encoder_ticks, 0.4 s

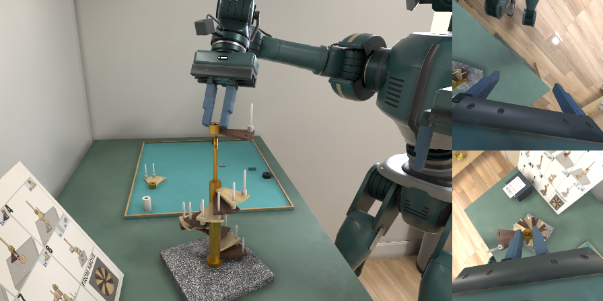R joints 103 41 -84 88 -89 75 16, 587 -154 331, 42 28 -86, 55 -84 0, 21. L joints 98 47 -75 117 -76 106 -107, 379 174 292, 0 0 -100, 0 100 0, 110. Torso joints 362. Base. Camera 936 307 504, -59 -72 -37, -78 62 2
3214,2511,1091,3044,1036,2902,2225,21,3158,2580,1198,3374,1187,3254,826,110,362,0,0,2048

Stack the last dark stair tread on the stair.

3204,2514,1088,3051,1028,2893,2227,0,3158,2580,1198,3374,1187,3254,826,110,362,0,0,2048
